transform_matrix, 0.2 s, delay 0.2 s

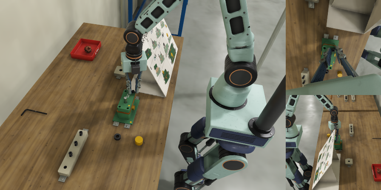R 423 -4 102, 1 0 -100, -92 -40 -1, 20. Base. Camera 254 703 822, 12 -68 -72, -98 -21 3
matrix: 0.398 -0.917 0.008 0.423 -0.917 -0.398 -0.003 -0.004 0.005 -0.006 -1.000 0.102; gripper: 0.020
base: 0.000 0.000 0.000

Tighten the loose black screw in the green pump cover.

matrix: 0.953 -0.304 0.008 0.423 -0.304 -0.953 0.004 -0.004 0.007 -0.006 -1.000 0.101
